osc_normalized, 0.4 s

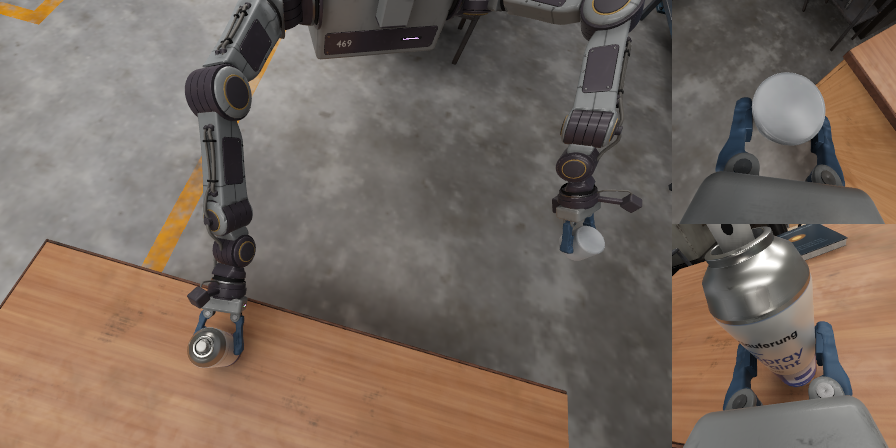R 639 -444 83, 88 -33 -34, -35 -94 0, 65. L 590 335 127, 70 22 -68, 30 -95 0, 64. Base. Camera 709 -291 742, -37 16 -91, 22 97 9

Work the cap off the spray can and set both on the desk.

[-0.002, 0.001, -0.006, 0.000, 0.000, 0.000, -1.00, 0.000, 0.000, 0.000, 0.000, 0.000, 0.000, -0.53, 0.000, 0.000, 0.000]
